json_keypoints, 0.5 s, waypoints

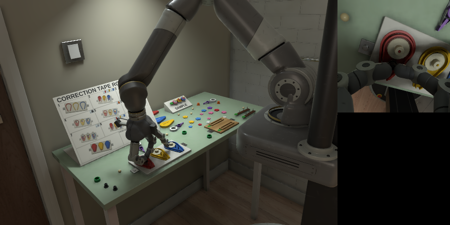R 469 250 34, 2 -8 -100, 22 -97 9, 3, tips 0 -15 158, 30 107 171, 0 11 160, -30 106 171. Base. Camera -177 801 569, 63 -67 -39, -75 -66 -7
{"arm": {"points": [467.0, 260.1, 153.1, 466.7, 261.3, 32.6, 471.7, 238.8, 34.5], "thumb": [0.0, -15.5, 158.0], "index": [30.3, 107.2, 170.7], "middle": [0.0, 11.0, 160.5], "ring": [-30.3, 105.8, 170.5]}, "base": [0.0, 0.0, 0.000]}

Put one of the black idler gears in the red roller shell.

{"arm": {"points": [467.1, 260.2, 145.3, 467.2, 259.9, 24.9, 471.5, 240.5, 26.6], "thumb": [0.0, -12.3, 156.2], "index": [30.3, 112.9, 166.1], "middle": [0.0, 6.3, 158.4], "ring": [-30.3, 105.5, 170.7]}, "base": [0.1, 0.0, 0.000]}
